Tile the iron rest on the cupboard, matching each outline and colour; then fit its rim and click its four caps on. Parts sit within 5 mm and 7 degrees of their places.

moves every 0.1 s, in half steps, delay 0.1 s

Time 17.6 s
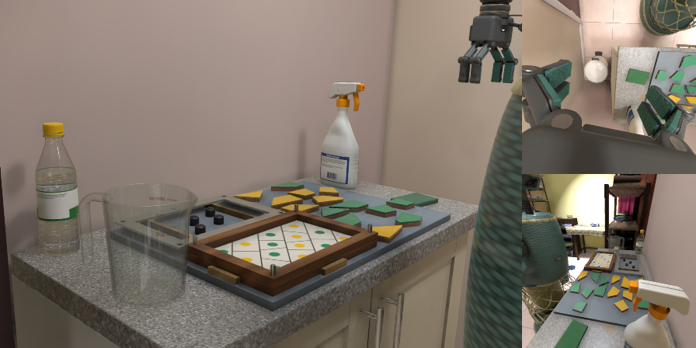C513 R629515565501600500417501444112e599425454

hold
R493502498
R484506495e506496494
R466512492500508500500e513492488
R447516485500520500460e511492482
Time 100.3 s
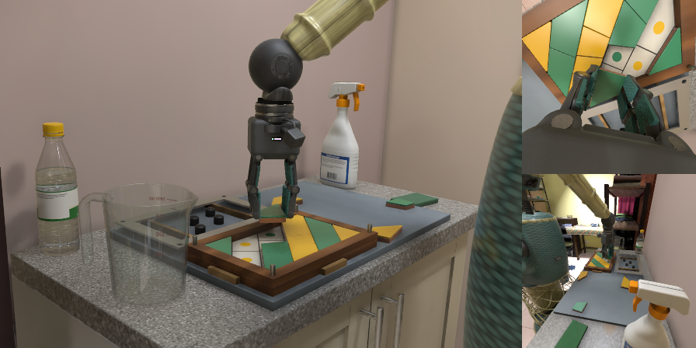C513 R506565466500600500401500486043e601435485

R500522500
R500516500500502500500
R499510498
R500508500
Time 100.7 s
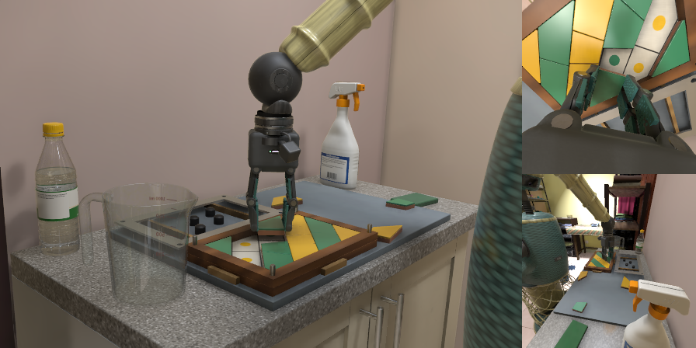C513 R506570466500600500400500493043e598436483

hold
hold
hold
R504498505
R505500509
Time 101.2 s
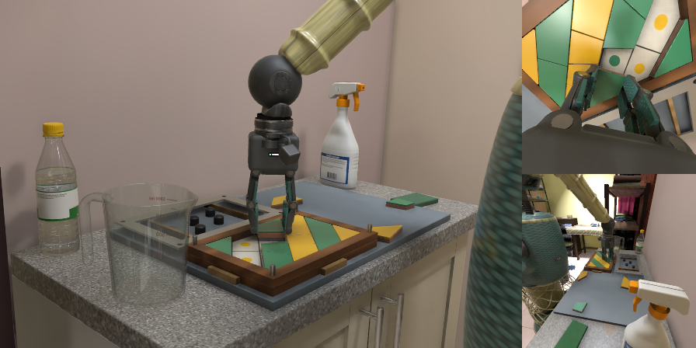C513 R506571466500600500400500493043e597436483

R504502507
R501502502500500500511
hold
R500500500
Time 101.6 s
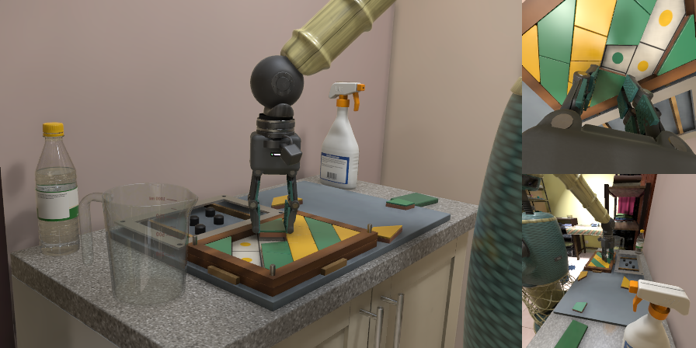C513 R507571467500600499400500493048e598436483

hold
R500498500
R500490500
R503478501500498500500
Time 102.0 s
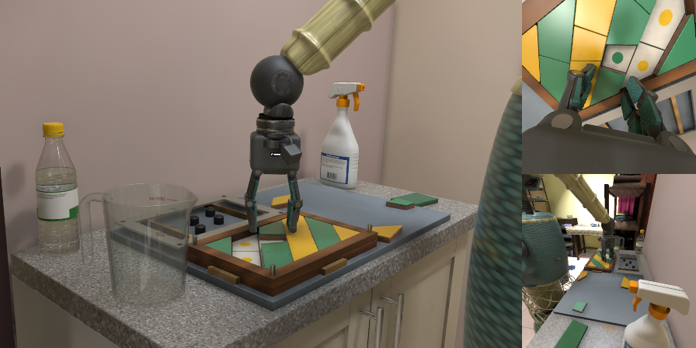C513 R507571467500600500400500493054e598436483

R517472514500486500500e534496523
R535470531500470500500e557500547
R556482551500454500500e573510571
R571494564500442500500e584522587
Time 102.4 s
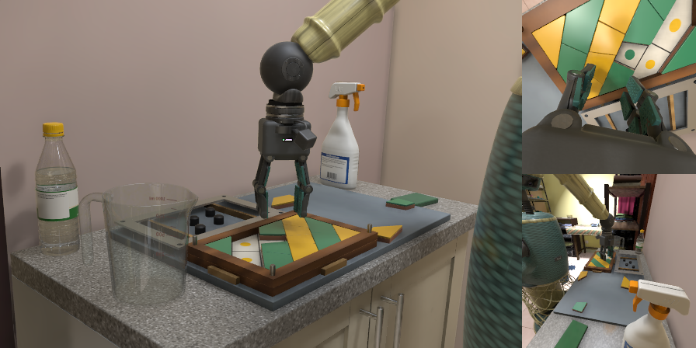C513 R512565472500600500403500477054e605435488

R576500568500434500500e592532590
R574500569500434500500e594536585
R574502567500434500500e597542580
R574502567500434500500e599546574
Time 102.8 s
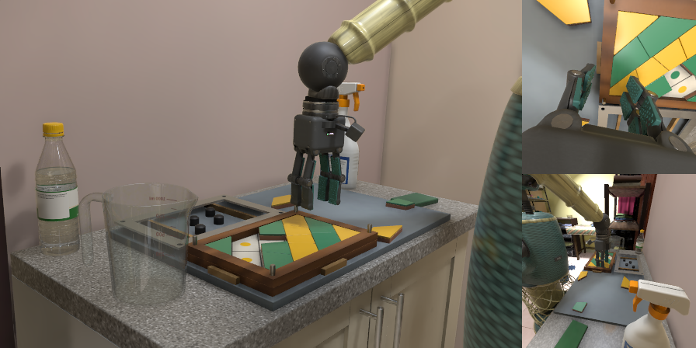C513 R528565487500600500425500434054e625442507

R576500568500434500500e601550568
R576500568502434499500e605552561
R574500567502434499500e603556553
R574500567500434500500e604558544
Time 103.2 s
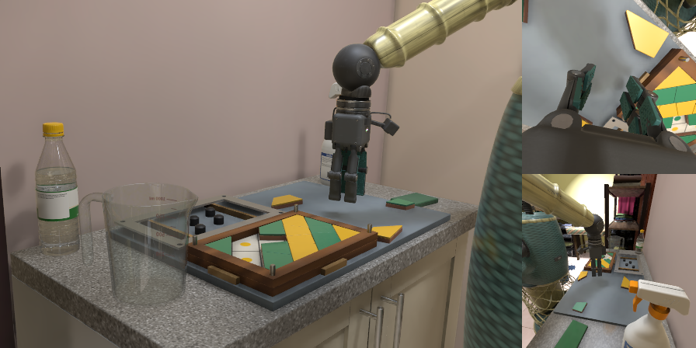C513 R545565502500600500466500406054e648453523

R574500569500434500500e604558538
R576500568502434499500e602562531
R574500569502434499500e602564522
R572500567502434499500e597564515
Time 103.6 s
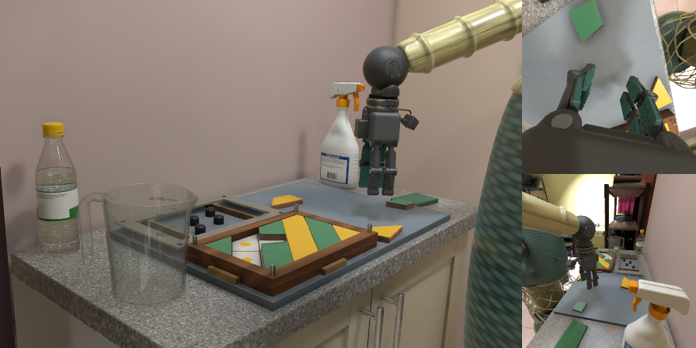C513 R562565517499600500516500401054e672466531

R571504566502436499500e592562511
R565512559500442500500e580558508
R542524539500454500500e547544508
R519532519501466497500e518528509
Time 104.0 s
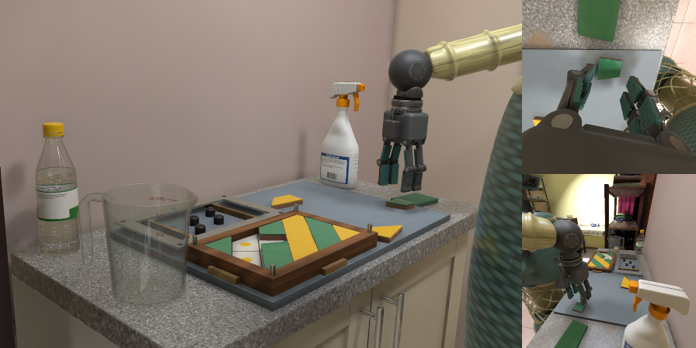C513 R577567530499600499557500418054e693480534

R504522505501482497500
R499508498
hold
hold
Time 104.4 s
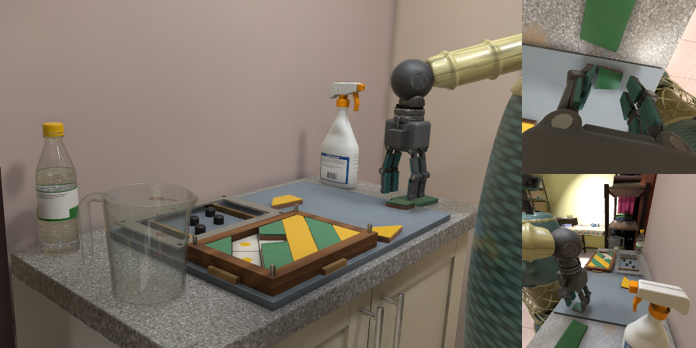C513 R578571531500600500567500426054e695485535

R498500501
hold
R500502500
R500510500
R497520499500498500500
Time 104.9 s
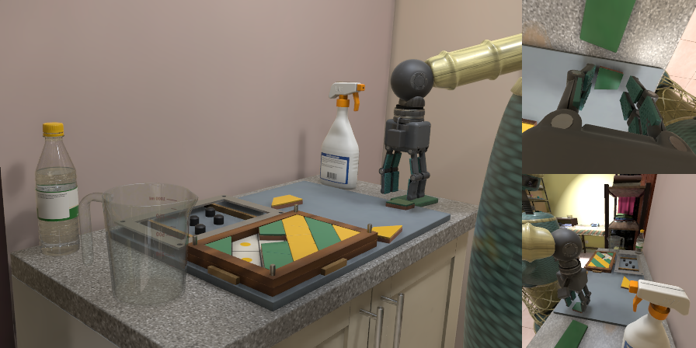C513 R578571532500600500566500425054e695485535

R497522499
R500516500
hold
hold
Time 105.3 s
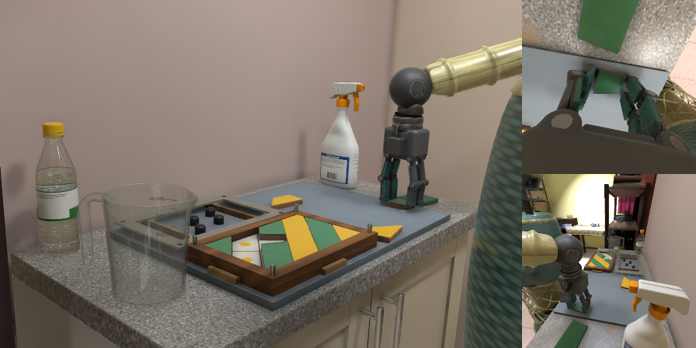C513 R578575532500600500567499426054e694485536

R499500498500500500482
hold
hold
hold
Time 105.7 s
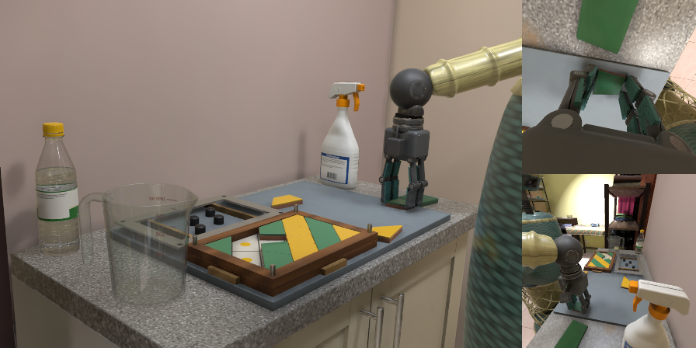C513 R578576532500600500567499426043e694486536

R498498501
R498488501
R497474499500498500490
R493454490500492500500
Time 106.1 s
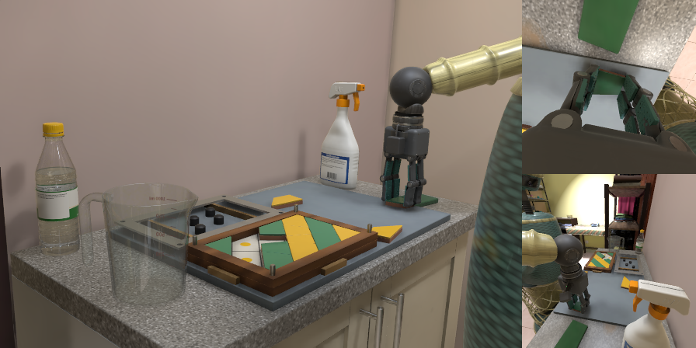C513 R578574532500600500567499426043e694485536

R481442479500482500500e489480493
R457448457500478500500e462472499
R438466436500478500500e432462503
R427484422500476500500e413458504
